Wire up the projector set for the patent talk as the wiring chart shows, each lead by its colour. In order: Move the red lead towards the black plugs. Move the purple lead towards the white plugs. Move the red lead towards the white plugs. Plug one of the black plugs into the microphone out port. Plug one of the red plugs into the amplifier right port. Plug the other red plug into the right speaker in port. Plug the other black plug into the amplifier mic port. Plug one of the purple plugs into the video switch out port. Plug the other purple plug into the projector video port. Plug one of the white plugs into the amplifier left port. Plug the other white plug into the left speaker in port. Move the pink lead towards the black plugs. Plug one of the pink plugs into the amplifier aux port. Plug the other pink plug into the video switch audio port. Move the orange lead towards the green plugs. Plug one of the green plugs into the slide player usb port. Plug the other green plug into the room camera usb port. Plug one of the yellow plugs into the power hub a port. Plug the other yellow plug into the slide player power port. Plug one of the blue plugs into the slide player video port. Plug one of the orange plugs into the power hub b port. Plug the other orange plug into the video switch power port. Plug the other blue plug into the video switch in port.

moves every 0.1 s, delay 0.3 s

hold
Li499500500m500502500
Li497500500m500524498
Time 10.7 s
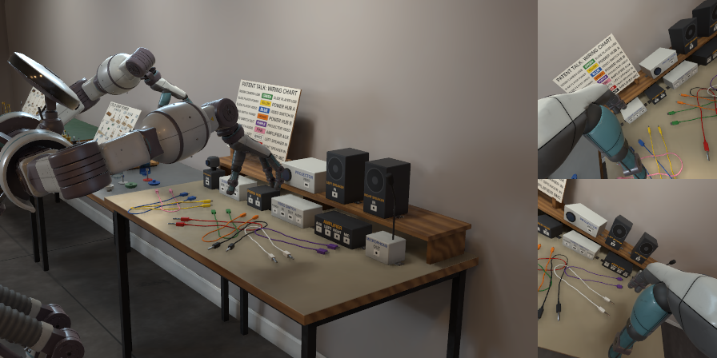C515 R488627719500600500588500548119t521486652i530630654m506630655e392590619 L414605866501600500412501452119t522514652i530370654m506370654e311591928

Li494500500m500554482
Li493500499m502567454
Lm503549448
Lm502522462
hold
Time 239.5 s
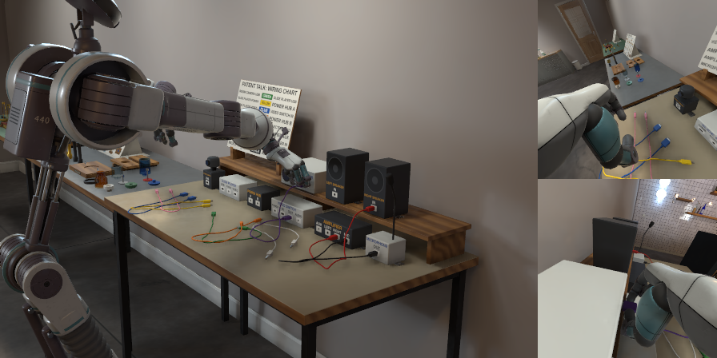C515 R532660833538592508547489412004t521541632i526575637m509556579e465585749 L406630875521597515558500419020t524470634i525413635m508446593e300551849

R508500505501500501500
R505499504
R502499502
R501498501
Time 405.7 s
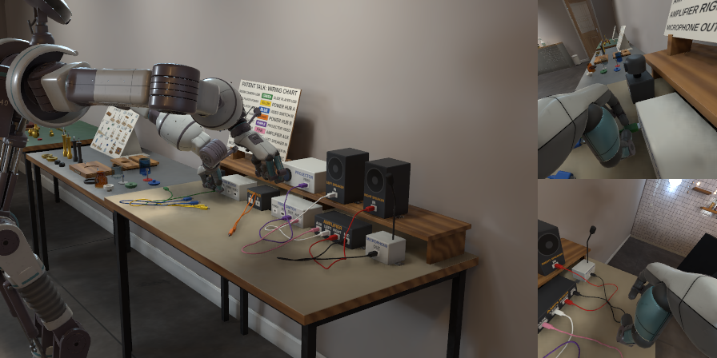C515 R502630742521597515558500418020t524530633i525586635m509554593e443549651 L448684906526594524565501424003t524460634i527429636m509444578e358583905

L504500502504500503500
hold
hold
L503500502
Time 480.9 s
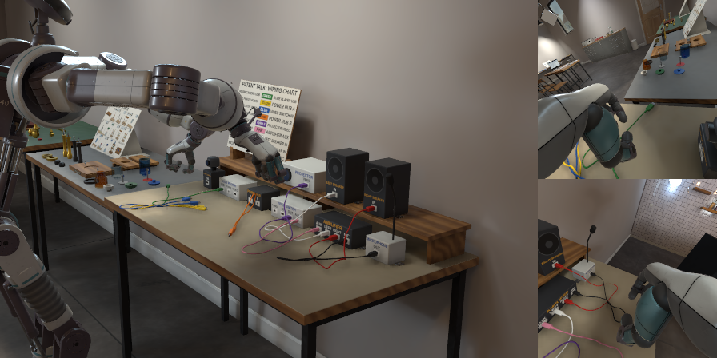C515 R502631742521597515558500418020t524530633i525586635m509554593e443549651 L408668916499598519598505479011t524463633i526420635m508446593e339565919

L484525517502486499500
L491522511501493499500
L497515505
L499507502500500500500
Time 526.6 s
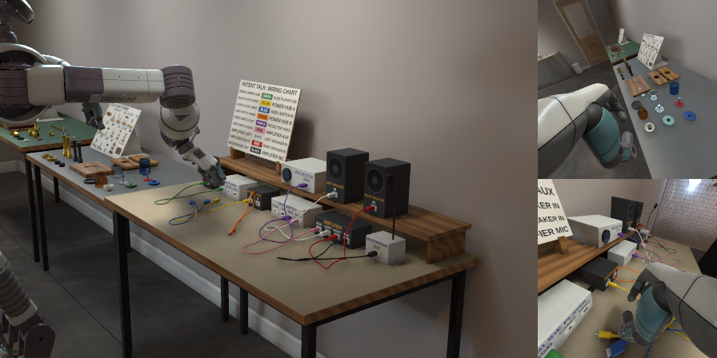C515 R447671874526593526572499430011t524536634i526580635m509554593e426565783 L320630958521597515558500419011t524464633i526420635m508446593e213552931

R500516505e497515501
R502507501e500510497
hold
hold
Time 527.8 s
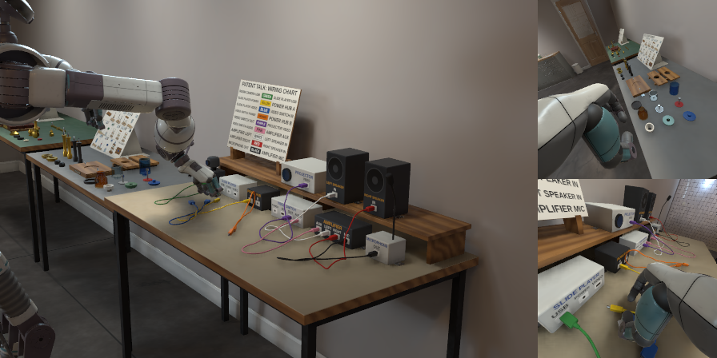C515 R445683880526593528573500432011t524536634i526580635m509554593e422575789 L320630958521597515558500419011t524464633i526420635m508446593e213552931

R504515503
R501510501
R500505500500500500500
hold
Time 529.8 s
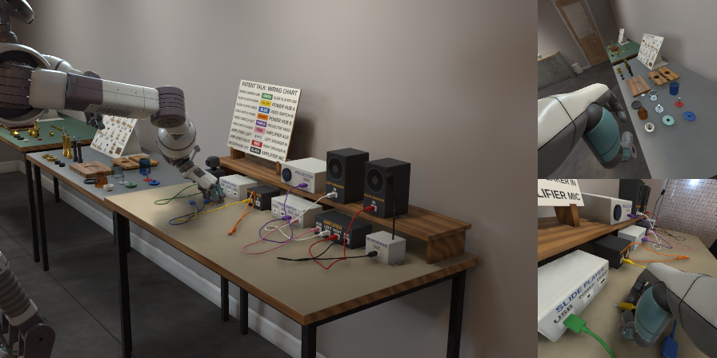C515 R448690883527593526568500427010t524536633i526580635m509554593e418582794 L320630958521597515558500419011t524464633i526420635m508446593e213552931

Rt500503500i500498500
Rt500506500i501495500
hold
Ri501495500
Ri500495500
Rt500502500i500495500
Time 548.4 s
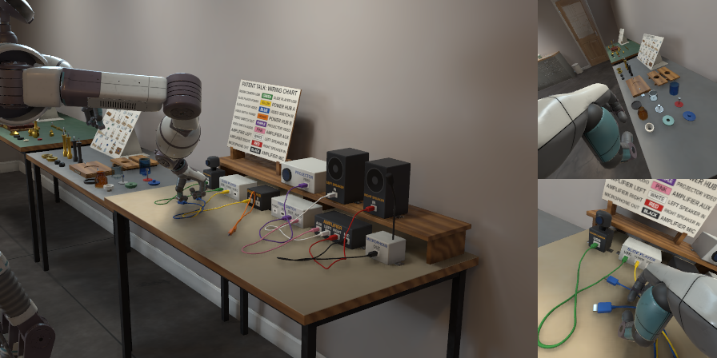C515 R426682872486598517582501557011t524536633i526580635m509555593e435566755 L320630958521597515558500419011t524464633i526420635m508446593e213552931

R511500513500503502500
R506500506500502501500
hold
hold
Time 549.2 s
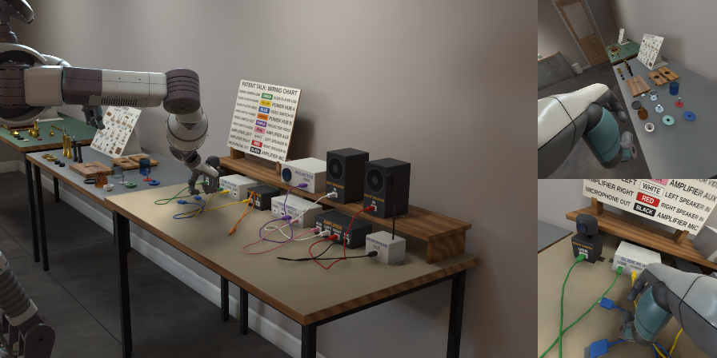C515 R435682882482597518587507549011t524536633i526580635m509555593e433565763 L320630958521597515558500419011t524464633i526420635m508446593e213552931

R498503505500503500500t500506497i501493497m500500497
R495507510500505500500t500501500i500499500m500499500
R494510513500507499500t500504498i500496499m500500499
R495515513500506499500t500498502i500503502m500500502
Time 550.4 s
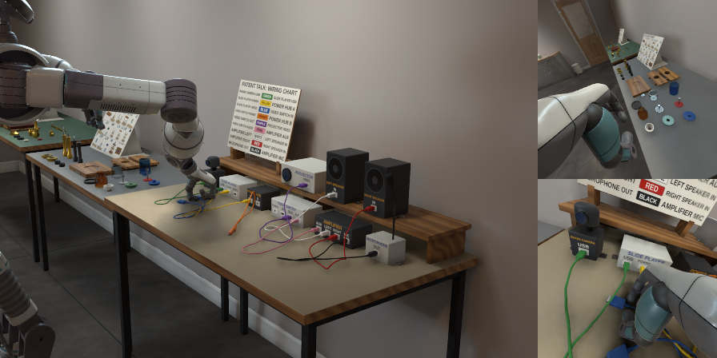C515 R433690888485597520591506541008t524538633i527578635m509555593e430573771 L320630958521597515558500419011t524464633i526420635m508446593e213552931

R500501499
R500499499
hold
R501499500m500499500
hold
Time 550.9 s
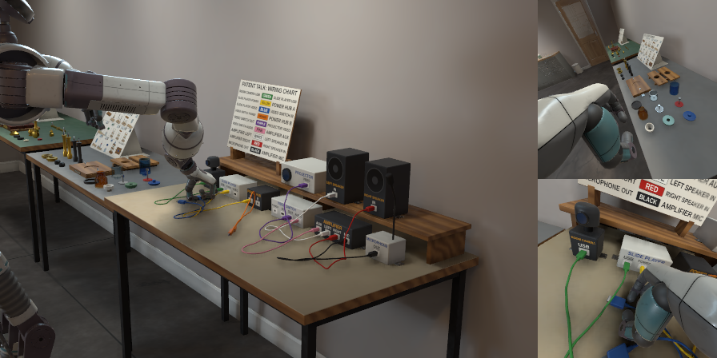C515 R432690888485597520591506541009t524538633i526579635m508555593e430573771 L320630958521597515558500419011t524464633i526420635m508446593e213552931

Rm501499500
Rm501500500
Rt500502500i500498500
Rt500505500i501495500
Ri501495500
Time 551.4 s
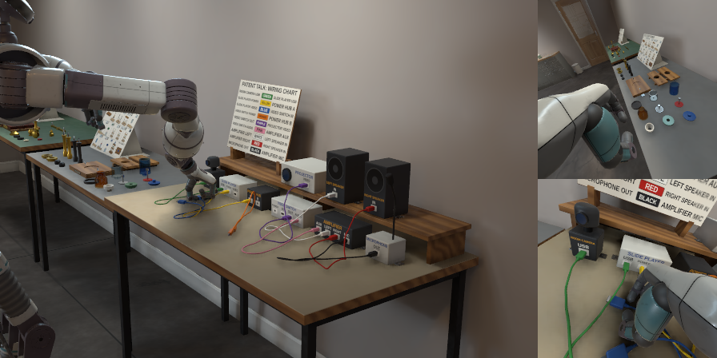C515 R433689888485597520591506541008t524538633i526579636m509554593e430573771 L320630958521597515558500419011t524464633i526420635m508446593e213552931

Ri501495500
Rt500502500i501495500
Rt500502500i500495500
Rt500503500i500495500
Rt500504500i500495500
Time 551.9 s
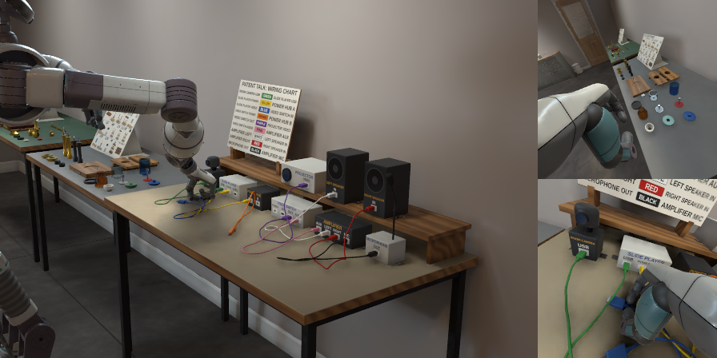C515 R433689888485597519591506541001t524542633i527573636m509554593e430573771 L320630958521597515558500419011t524464633i526420635m508446593e213552931

Rt500504500i501495499
Rt500504500i501495499
Rt500500499i500499500
Rt501503498i501496498m500500498
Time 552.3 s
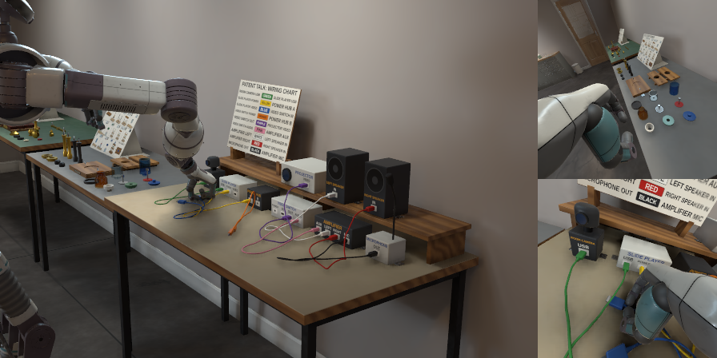C515 R433689888485597519591506541000t524546633i527567636m509554593e430573771 L320630958521597515558500419011t524464633i526420635m508446593e213552931

hold
Rt501504499i501496498m500500497
Rt500505498i500495497
Rm500500498
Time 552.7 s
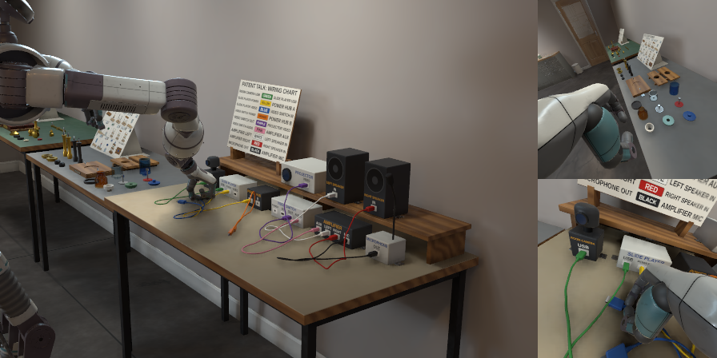C515 R433689888485597519591506541000t524546633i528565636m509554592e430573771 L320630958521597515558500419011t524464633i526420635m508446593e213552931

Rt501506498i501494497m500500498
hold
Rt501507497i501493496m500500498
hold
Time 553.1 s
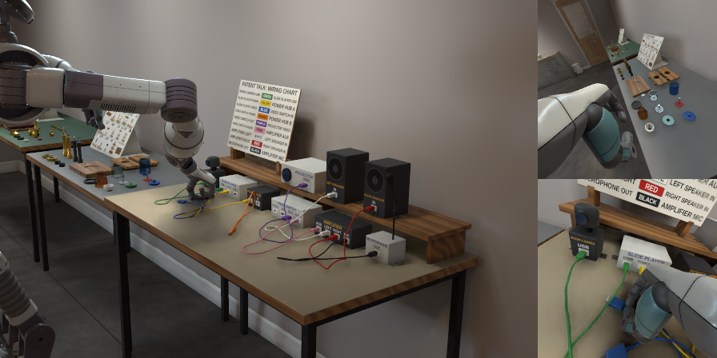C515 R433689888485597519591506541000t524546633i528565636m509554589e430573771 L320630958521597515558500419011t524464633i526420635m508446593e213552931

R500501500t501508496i502492495
R502500497500501500500
R504497492500502500500
R507492487500507500500t501510495i501490494m500500499
R509488484500512500500
R508485484500520500500e503494493
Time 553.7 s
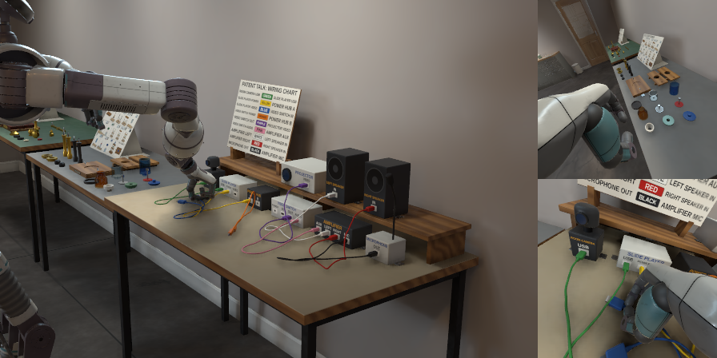C515 R433689887485597520592506540000t524546633i528565636m509554588e431573769 L320630958521597515558500419011t524464633i526420635m508446593e213552931

R507484485500526500500t502511494i503489493m500500499e501495500
R504486490500530500500e497499508
R504490492500531500500t502512493i502488492m500500499e495504514
R503495494499532499500
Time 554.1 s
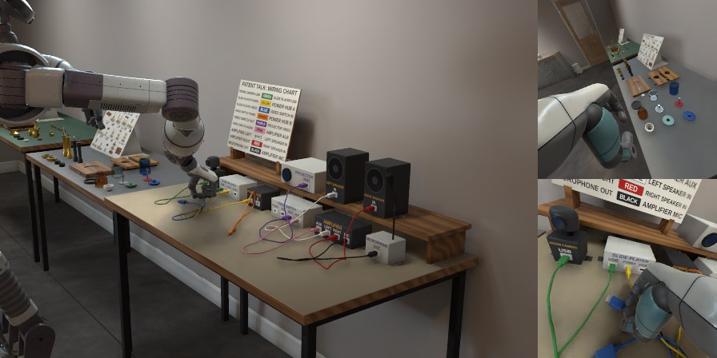C515 R437684881489597523598506521000t524547633i528565636m509554587e432571766 L320630958521597515558500419011t524464633i526420635m508446593e213552931

R503499494498533499500t503514493i498489493m500500499
R503500496498533498500
R505500497499533498500t504515492i501487492
R504505496499533499500t504513493i502489493
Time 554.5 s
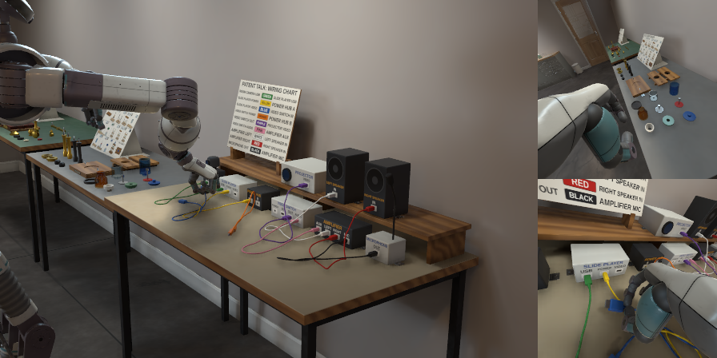C515 R439681878500597526597506478000t523547633i531563635m509554586e430574772 L320630958521597515558500419011t524464633i526420635m508446593e213552931

R505506496498532499500t504510495i502491495
R505508496498528499500t504507497i501494497
R505508498499523499500t503505498i499496498m500500501
R505507498499516500500t503504498m500500502
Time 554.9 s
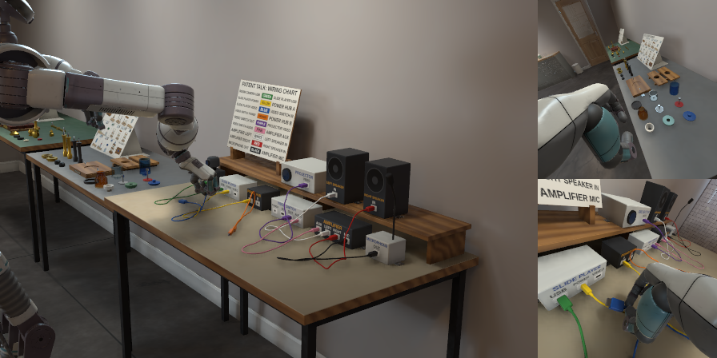C515 R442681876512597522578505437000t521547633i529564635m509554585e425580781 L320630958521597515558500419011t524464633i526420635m508446593e213552931

R503505498499510500500
Rm500500503
R500502500500502500500
hold
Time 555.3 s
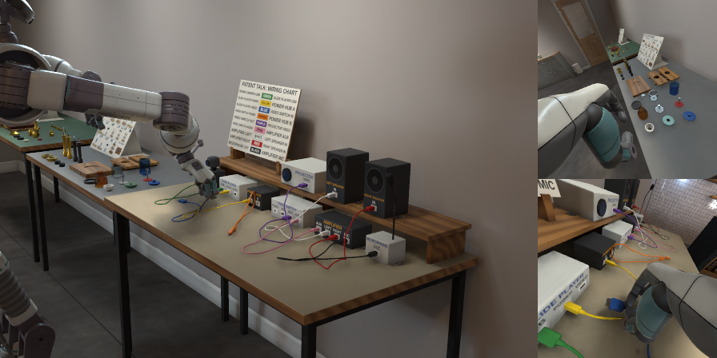C515 R444684875518597516557503418000t521547634i528564635m509554586e421585786 L320630958521597515558500419011t524464633i526420635m508446593e213552931

hold
Rm500500499
hold
hold
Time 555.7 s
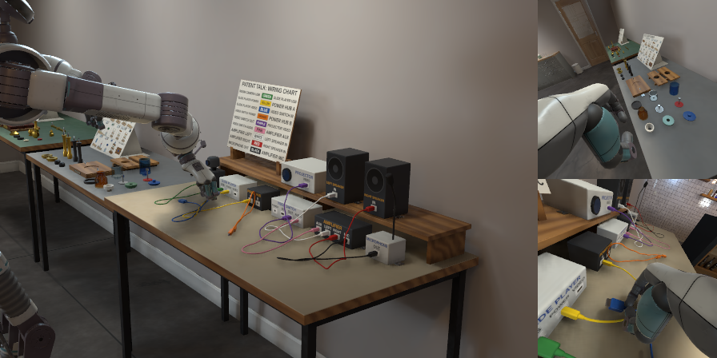C515 R444684874519597516554503416000t521547634i528563635m509554589e421585787 L320630958521597515558500419011t524464633i526420635m508446593e213552931

R501499501500500501500
R504499502499501503500
R508499504498502505500
R511500506496503508500
R514500509495504510500
R516500510495504512500
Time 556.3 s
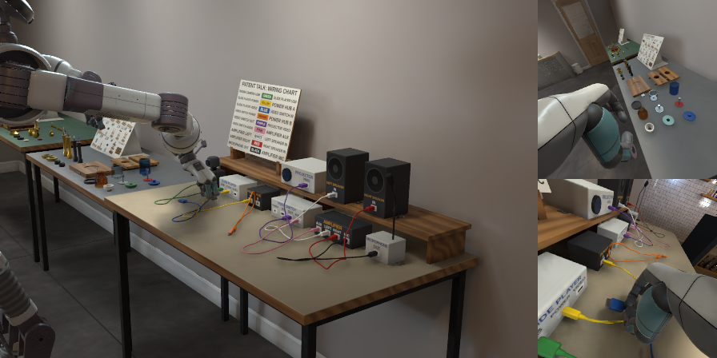C515 R445684875516598515554504416000t521547634i528563635m509554588e420585788 L320630958521597515558500419011t524464633i526420635m508446593e213552931

R515499509496504511500
R513499508497503510500
R509499506498502507500m500500501
R506500503499502504500
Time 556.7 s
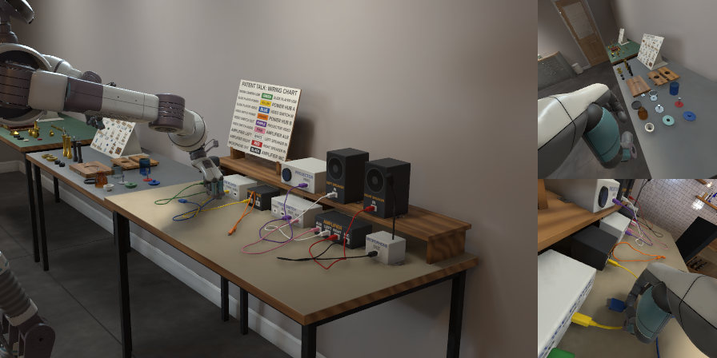C515 R450684878502600508549506413000t521547634i528563635m509554588e415587796 L320630958521597515558500419011t524464633i526420635m508446593e213552931

hold
hold
hold
R502500501498502501500
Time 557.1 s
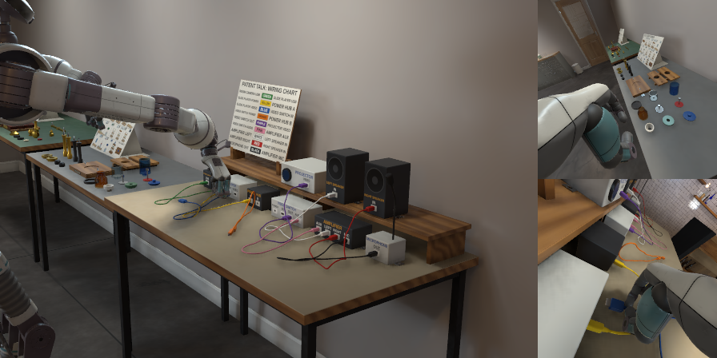C515 R453684880494600505545508411000t521547634i528563635m509554588e411588801 L320630958521597515558500419011t524464633i526420635m508446593e213552931

R504500503496504502500m500500499
R507501507495506503500
R509500508495507502500
R508499507
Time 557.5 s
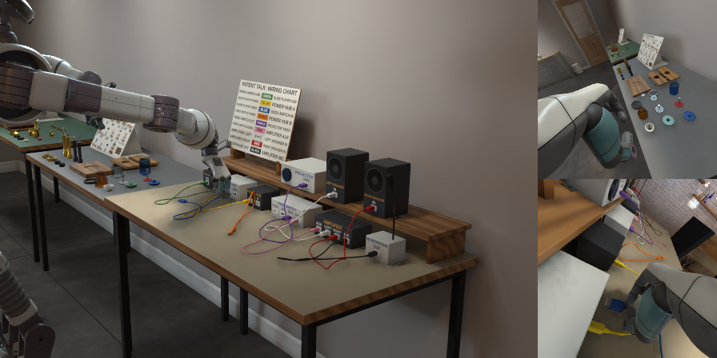C515 R454684880493600504543507410000t521547634i528563635m509554589e408589804 L320630958521597515558500419011t524464633i526420635m508446593e213552931

R505499505499502500500
R504500501
Rm499500501
R502499501
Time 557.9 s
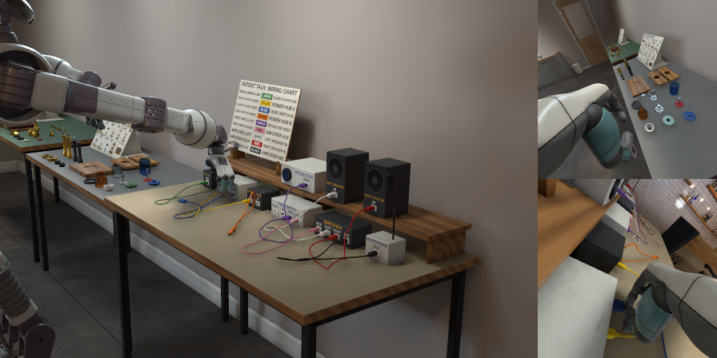C515 R457684883490599499536503407000t521547634i528564635m509554588e395592817 L320630958521597515558500419011t524464633i526420635m508446593e213552931

hold
hold
R501499502500498498500i501496498
R502499501502495496500
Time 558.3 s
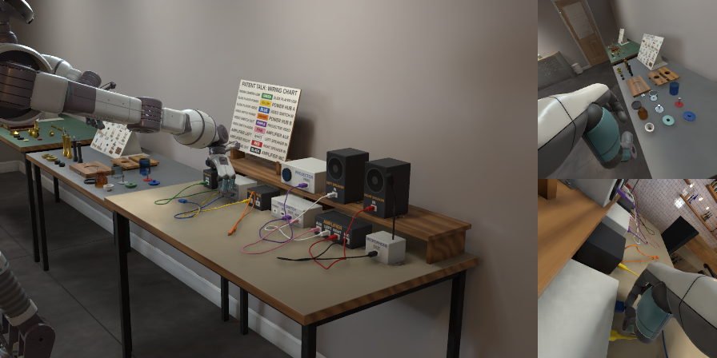C515 R457684882490599500536503407000t521547634i528564635m508554588e395592817 L320630957521597515558500419011t524464633i526420635m508446593e213552931

R503500501504493494500
R504500500505492493500t503506497i501495497
R503500501505492493500
R503499502505492493500t503507497i501494496
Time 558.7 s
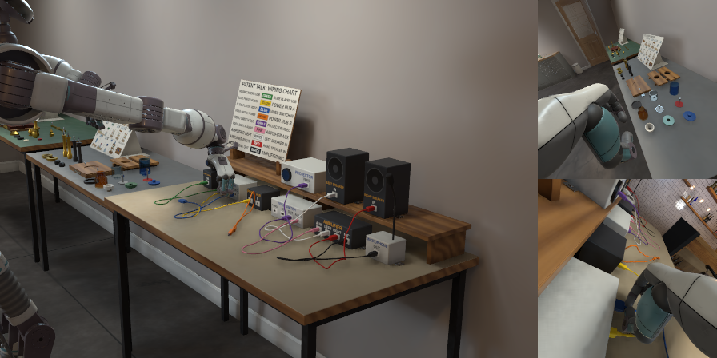C515 R457684883493600500540503408000t522546634i528564636m508554589e402590811 L319630958521597515558500419011t524464633i526420635m508446593e213552931

R502499502505494495500
R502500502505497499500t503508496i501492495m500500499
R503499502504499502500
R503500503504500503500
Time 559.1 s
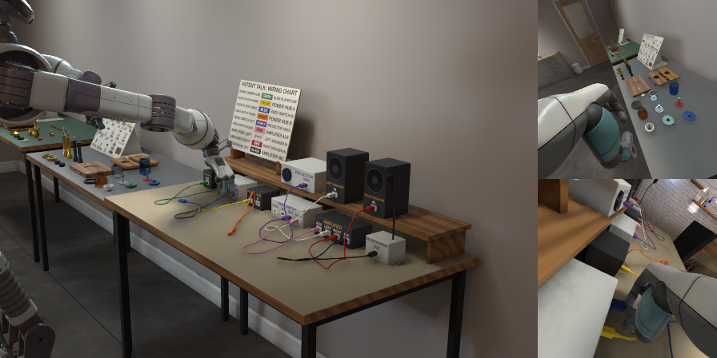C515 R458684883503600506550504414000t521547634i528565636m508554589e411587802 L320630958521597515558500419011t524464633i526420635m508446593e213552931

R503500503502500501500t504509496i502490495m500500499
R502499503499500499500
R501499504497499497500t504510495i502489494
R501498504495500496500
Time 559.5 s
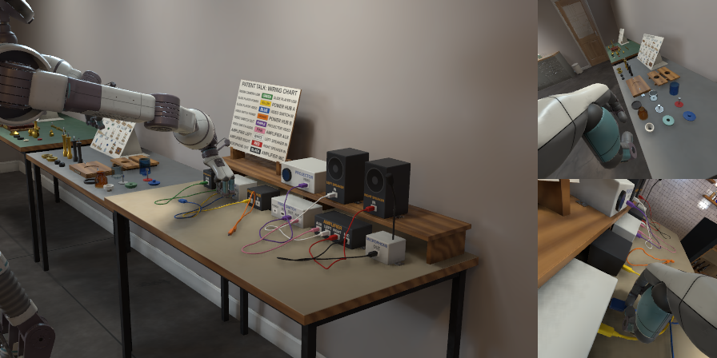C515 R458684883501599512551510415000t521547634i528565636m508554588e413587799 L320630958521597515558500419011t524464633i526420635m508446593e213552931

R502499504495500496500t504511494i502488493m500500499
R502498504495500496500
R503499503t504512493i501487492m500500499
R503498505500499500500
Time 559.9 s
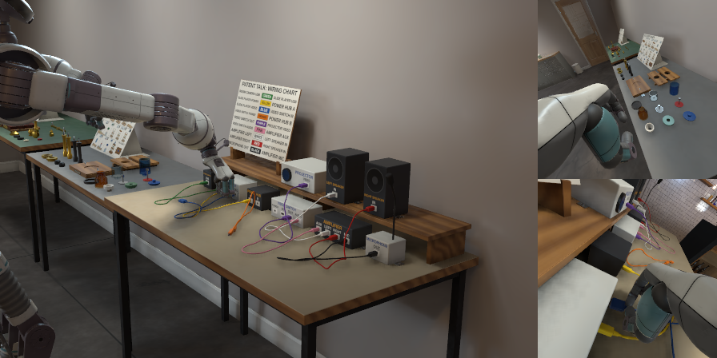C515 R458684883504600507552504414000t521547634i528565636m508554587e410587802 L319630958521597515558500419011t524464633i526420635m508446593e213552931

R502499505502499502500
R502500503503500502500t505510495i498490494m500500499
R502500503503500502500t505507496i499492495
Rt505504498i498495497m500500501
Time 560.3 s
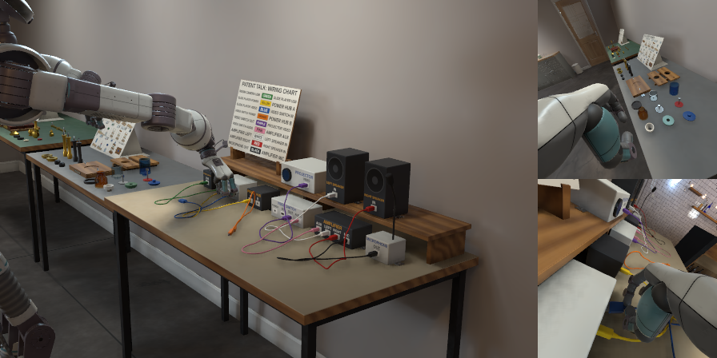C515 R458684882506600504552500414000t520548634i531564636m508554586e410587803 L320630957521597515558500419011t524464633i526420635m508446593e213552931

hold
hold
Rm500500502
Rt505506497i501494496
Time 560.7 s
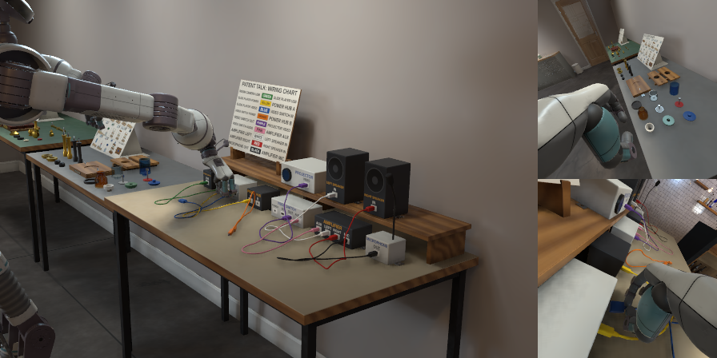C515 R458684883504600507551504414000t520548634i529564636m508554586e411587802 L319630957521597515558500419011t524464633i526420635m508446593e213552931

R500500500
R500500498501501499500t505507497i501492496
R500500495502503498500
R497500489503506497500t504509496i501492495m500500499
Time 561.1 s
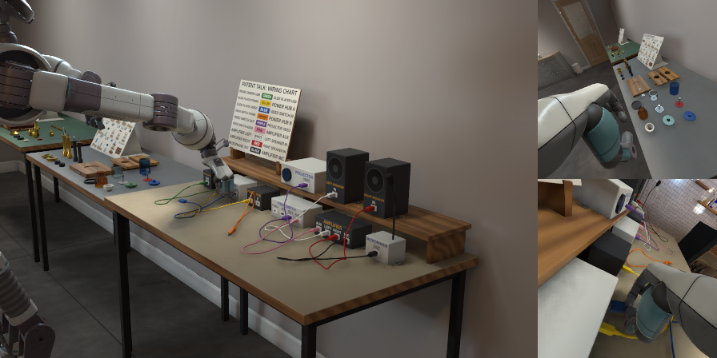C515 R458684883504600507552504414000t520547634i528565636m508554588e411587802 L319630958521597515558500419011t524464633i526420635m508446593e213552931

R493500483504510495500i502491495m500500498
R490501477504513493500t504510495i502491494m500501497
R489503475505514492500
R490506478504512493500t504511495i501490494
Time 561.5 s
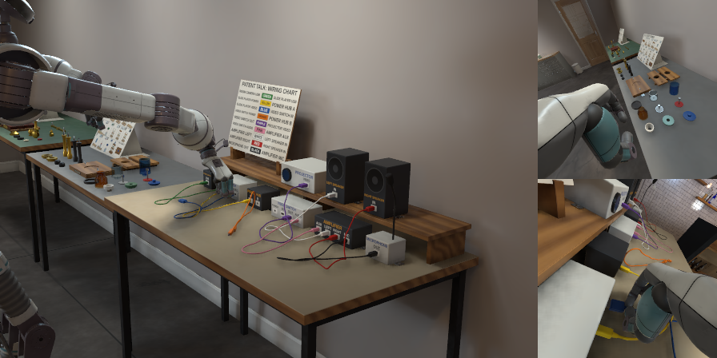C515 R457685880508599510547505412000t521547634i528564636m508554588e415587796 L320630958521597515558500419011t524464633i526420635m508446593e213552931

R492510483503510495500t504512494i502490493
R495510491i502489493
R498509496
R500504500t505513493i502488492
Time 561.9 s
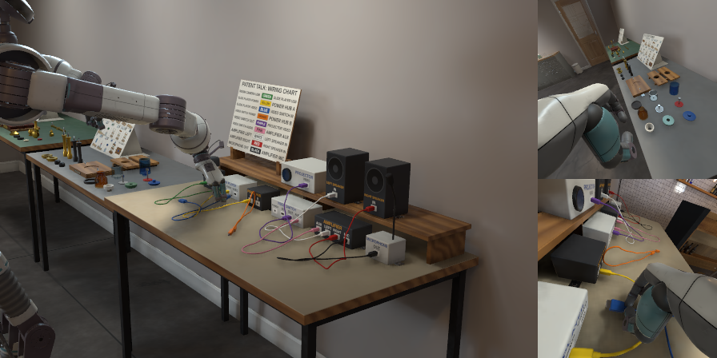C515 R454686871520597514531507405000t521547634i528564636m508555585e419588788 L320630958521597515558500419011t524464633i526420635m508446593e213552931

R500502500t504513493
hold
Rt505514492i502487491
Rt506515492m500500499
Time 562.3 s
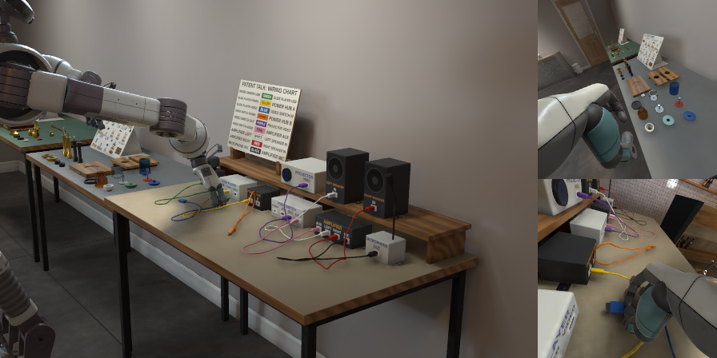C515 R453689870521597514528507404000t521547634i530564636m508555585e419590788 L320630958521597515558500419011t524464633i526420635m508446593e213552931

Rt506513493i503489492
Rt504503496i500500496m500499503
Rt504493499i499512499m500500503
Rt504489500i498516500m500498506
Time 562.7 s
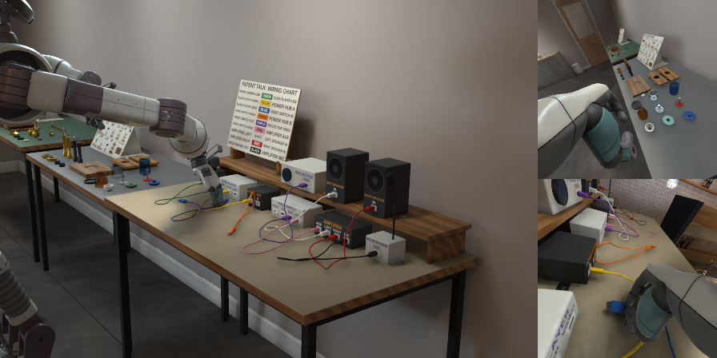C515 R453689870521597514528507404000t520548634i529564636m508555585e419590788 L320630958521597515558500419011t524464633i526420635m508446593e213552931

Rt503488501i498516502m500499505
Rt501493501i499508501
Rt500498500i500502500m500501503
Ri500499500
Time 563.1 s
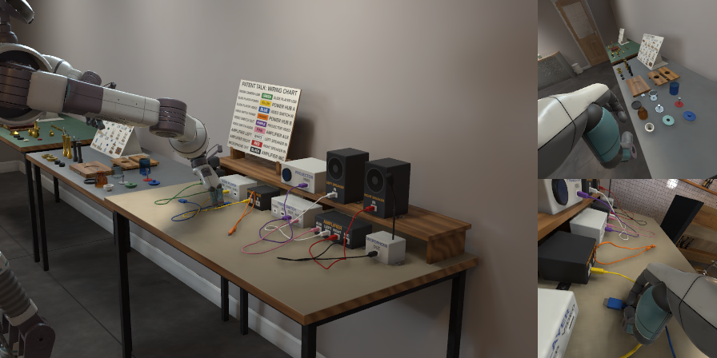C515 R453689870521597514528507404004t524540633i527576635m508553589e419590788 L320630958521597515558500419011t524464633i526420635m508446593e213552931

Rm500501501
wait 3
R500500500500499500500
R500500500500495500500
R500500501500490500500
R501500502499483500500
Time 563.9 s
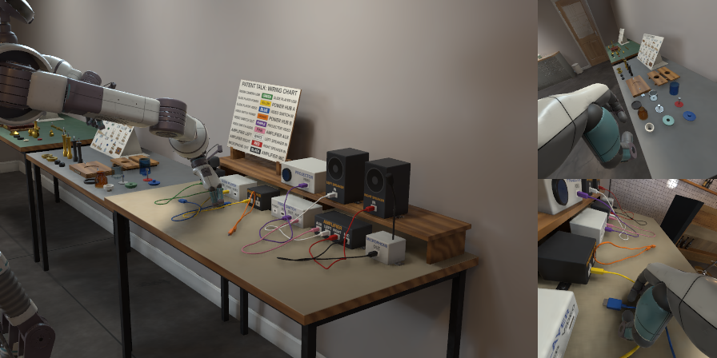C515 R453689870521597514528507404010t524536633i526580635m508554593e419589788 L320630958521597515558500419011t524464633i526420635m508446593e213552931

R501502502500484500500
R500503501500490500500
R500503500
R500502500500499500500
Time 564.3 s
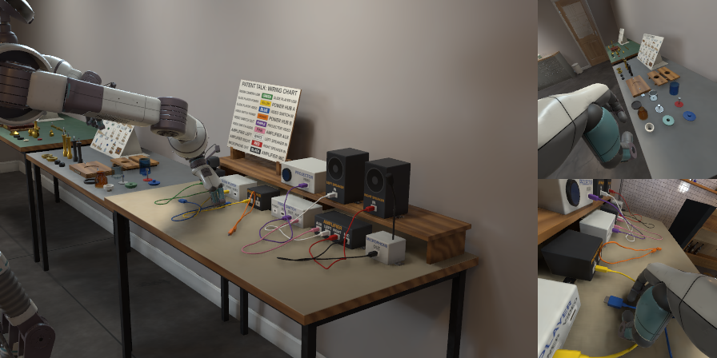C515 R453689870519597516544506410010t524536633i526580635m508554593e421587785 L320630958521597515558500419011t524464633i526420635m508446593e213552931

hold
hold
hold
R501501500500502500500
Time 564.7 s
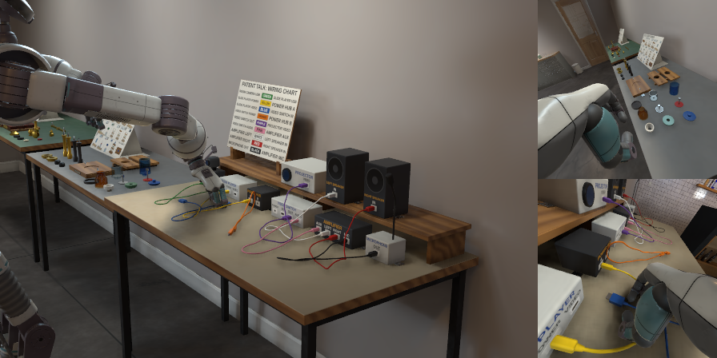C515 R453690870518597517549506413010t524536633i526580635m508554593e421587784 L320630958521597515558500419011t524464633i526420635m508446593e213552931

R502500500500503500500
R504499500500506500500i499501501
R505498500500508500500
R504499500500508500500
R503500501500506500500
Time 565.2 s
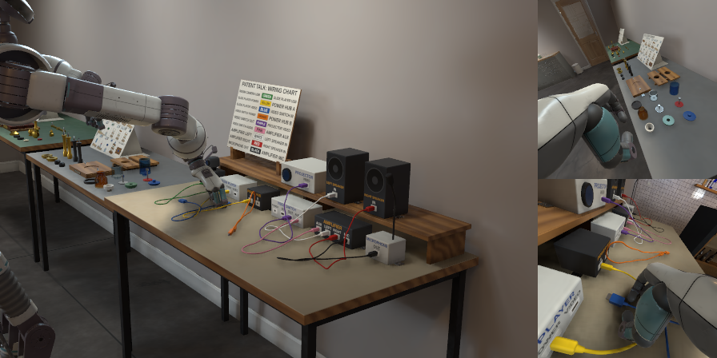C515 R453690870519597517547506412010t524536633i526580635m508554593e421588785 L320630958521597515558500419011t524464633i526420635m508446593e213552931

hold
R501500500500501500500
hold
R500500499
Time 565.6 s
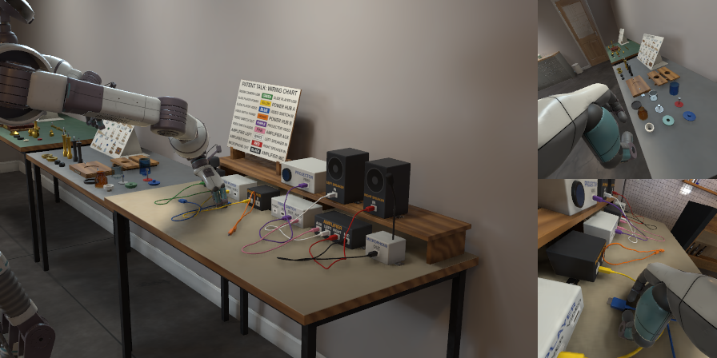C515 R455689870520597515538506408010t524536633i526580636m508554593e419589787 L320630958521597515558500419011t524464633i526420635m508446593e213552931

hold
Rt500503501i501496500
Rt500504501i501495500
Rt500504500i501494499
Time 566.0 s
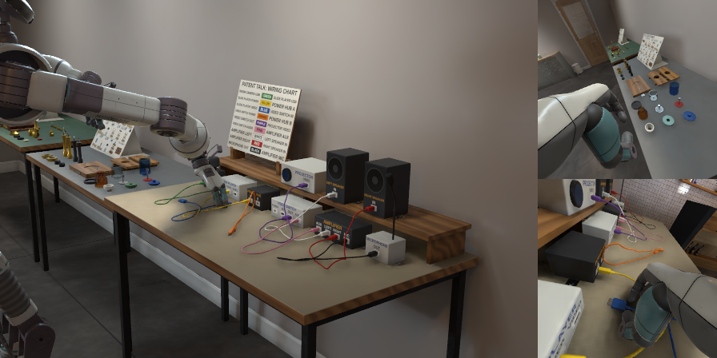C515 R455689870520597515537506408010t524536633i526580636m508554593e420589787 L320630958521597515558500419011t524464633i526420635m508446593e213552931

Rt500503500i500494500
Rt500502500i500495500
Rt500503500i501495500
Rt500503500i501495500
